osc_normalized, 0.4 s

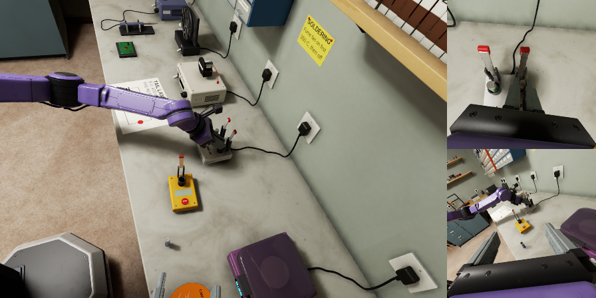R 503 -300 254, 42 86 -30, 85 -49 -21, 94. L 758 114 81, 69 -15 -71, -21 -98 0, 12. Camera 448 -359 783, 35 50 -79, 91 -36 17

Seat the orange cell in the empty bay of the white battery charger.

[0.000, 0.000, 0.000, 0.000, 0.000, 0.000, -1.00, 0.000, -0.001, -0.006, -0.005, 0.012, 0.000, 0.42]
